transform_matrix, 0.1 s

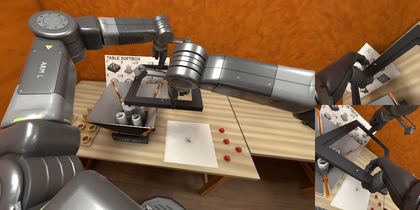R 395 165 1077, 0 -1 -100, 92 38 0, 30, tips 15 24 124, 23 69 125, 6 69 125, -10 43 56, -22 42 51. L 604 339 1078, -6 16 -99, -93 -37 0, 30, tips 15 -23 124, 24 -68 125, 7 -68 125, -10 -42 56, -22 -42 51. Base. Head 30 43. Camera 81 45 1395, 60 37 -71, 51 -86 -2
right matrix: -0.383 0.924 0.000 0.395 0.924 0.383 -0.006 0.165 -0.006 -0.003 -1.000 1.077; gripper: 0.030; thumb: 0.015 0.024 0.124; index: 0.023 0.069 0.125; middle: 0.006 0.069 0.125; ring: -0.010 0.043 0.056; little: -0.022 0.042 0.051
left matrix: 0.367 -0.928 -0.062 0.604 -0.915 -0.372 0.157 0.339 -0.168 -0.001 -0.986 1.078; gripper: 0.030; thumb: 0.015 -0.023 0.124; index: 0.024 -0.068 0.125; middle: 0.007 -0.068 0.125; ring: -0.010 -0.042 0.056; little: -0.022 -0.042 0.051
base: 0.000 0.000 0.000
head: 0.530 0.758

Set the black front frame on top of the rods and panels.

right matrix: -0.384 0.924 -0.001 0.394 0.924 0.384 -0.005 0.164 -0.004 -0.003 -1.000 1.078; gripper: 0.015; thumb: 0.017 0.050 0.116; index: 0.022 0.056 0.122; middle: 0.005 0.058 0.121; ring: -0.010 0.044 0.055
left matrix: 0.366 -0.929 -0.061 0.604 -0.915 -0.371 0.158 0.338 -0.169 -0.002 -0.986 1.078; gripper: 0.015; thumb: 0.018 -0.048 0.116; index: 0.022 -0.054 0.121; middle: 0.006 -0.057 0.120
base: -0.044 0.037 0.006
